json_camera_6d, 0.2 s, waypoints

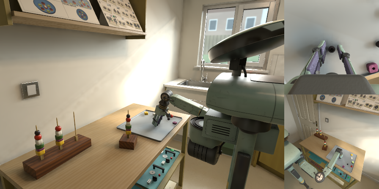R 112 214 1284, -23 83 50, 78 -15 61, 35. Base. Camera 574, 1 -96 -27
{"arm": {"position": [0.112, 0.214, 1.284], "rotation": [-0.587, -0.532, 0.611, 0.776, -0.153, 0.612], "gripper": 0.035}, "base": [0.000, 0.000, 0.000]}

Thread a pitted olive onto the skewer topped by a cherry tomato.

{"arm": {"position": [0.112, 0.214, 1.284], "rotation": [-0.587, -0.532, 0.610, 0.776, -0.153, 0.612], "gripper": 0.018}, "base": [0.000, 0.000, 0.000]}
